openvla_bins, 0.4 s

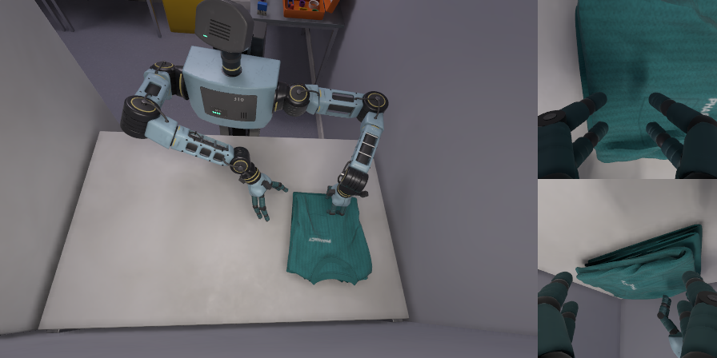R 14 85 951, 47 65 59, 52 -75 41, 112, tips 19 -66 131, 19 66 131, -19 66 131, -19 -66 131. L 250 98 1019, -9 44 89, -3 90 -44, 43, tips 19 30 131, 19 -29 131, -19 -30 131, -19 30 131. Base. Camera 1056, 9 -43 -90

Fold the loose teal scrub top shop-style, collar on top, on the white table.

128 128 128 128 128 128 255 128 128 128 128 128 128 128 128 128 128 128 128 128 108 143 128 128 128 98 128 128 128 128 128 128 128 128 128 128 128 128 128 128 128
